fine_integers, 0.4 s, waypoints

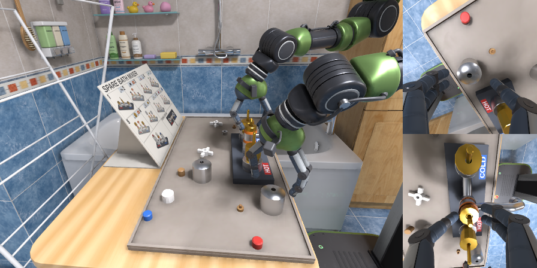R 529 -7 127, -7 -1 -100, -99 -11 7, 40, tips 0 -29 145, 12 28 146, -12 27 146. L 495 221 92, 0 0 -100, 85 -53 0, 74, tips 0 46 145, 12 -45 146, -12 -45 147. Base. Camera 606 650 406, 11 -90 -43, -99 -11 -3
52879,-685,12734,22957,-20599,-730,3957,0,-2921,14507,1152,2758,14622,-1151,2733,14614,49497,22082,9192,27481,15147,9,7373,0,4597,14529,1151,-4496,14616,-1152,-4476,14664,0,0,0

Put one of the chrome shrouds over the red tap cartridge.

53097,-685,12762,24993,-18260,-474,3956,0,-2955,14506,1151,2768,14616,-1151,2743,14608,49507,22083,9194,27483,15148,10,7378,0,4608,14481,1152,-4545,14608,-1151,-4551,14645,-4,2,0
